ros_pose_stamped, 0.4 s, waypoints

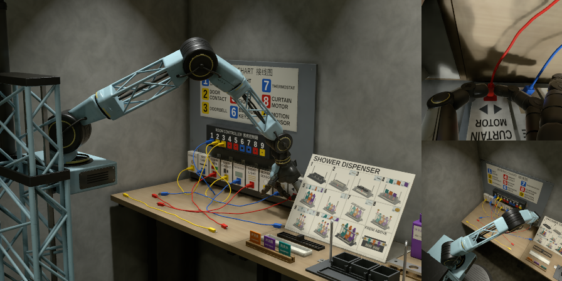R 822 -368 71, 40 6 -92, 2 100 7, 8, tips 0 -18 156, 30 122 160, 0 13 159, -30 127 155. Base. Camera -884 -1633 700, 69 70 -18, 71 -70 0
pose: {position: {x: 0.8219, y: -0.3676, z: 0.0705}, orientation: {x: 0.015, y: 0.979, z: 0.033, w: 0.202}}
gripper: {position: 0.0080}
thumb: {thumb_x: 0.0000, thumb_y: -0.0179, thumb_z: 0.1562}
index: {index_x: 0.0303, index_y: 0.1219, index_z: 0.1595}
middle: {middle_x: 0.0000, middle_y: 0.0133, middle_z: 0.1592}
ring: {ring_x: -0.0303, ring_y: 0.1269, ring_z: 0.1548}
base: {forward: 0.0000, left: 0.0000, turn_left: 0.000}

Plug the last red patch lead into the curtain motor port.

pose: {position: {x: 0.8321, y: -0.3686, z: 0.0676}, orientation: {x: 0.016, y: 0.979, z: 0.033, w: 0.201}}
gripper: {position: 0.0000}
thumb: {thumb_x: 0.0000, thumb_y: -0.0111, thumb_z: 0.1528}
index: {index_x: 0.0303, index_y: 0.1269, index_z: 0.1551}
middle: {middle_x: 0.0000, middle_y: 0.0018, middle_z: 0.1542}
ring: {ring_x: -0.0303, ring_y: 0.1248, ring_z: 0.1567}
base: {forward: 0.0001, left: 0.0000, turn_left: 0.000}
